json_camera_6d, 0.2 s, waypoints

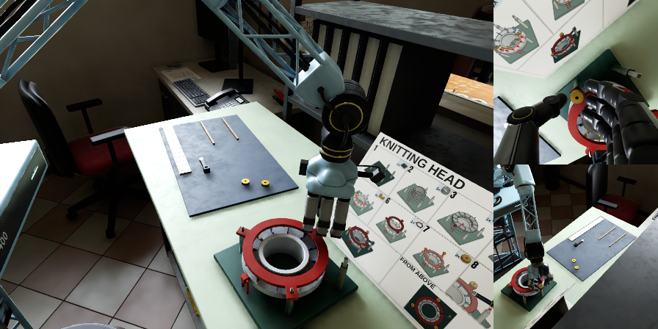R 173 126 708, 0 82 57, -24 55 -80, 32, tips 0 -28 176, 30 24 178, 0 27 179, -30 24 178. Base. Camera 632, 0 -82 -57
{"arm": {"position": [0.173, 0.126, 0.708], "rotation": [0.972, 0.137, -0.191, -0.235, 0.552, -0.800], "gripper": 0.032, "thumb": [0.000, -0.028, 0.176], "index": [0.030, 0.024, 0.178], "middle": [0.000, 0.027, 0.179], "ring": [-0.030, 0.024, 0.178]}, "base": [0.000, 0.000, 0.000]}

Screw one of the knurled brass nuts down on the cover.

{"arm": {"position": [0.173, 0.126, 0.707], "rotation": [0.980, -0.112, 0.162, 0.197, 0.560, -0.805], "gripper": 0.031, "thumb": [0.000, -0.027, 0.176], "index": [0.030, 0.024, 0.178], "middle": [0.000, 0.026, 0.178], "ring": [-0.030, 0.025, 0.178]}, "base": [0.000, 0.000, 0.000]}
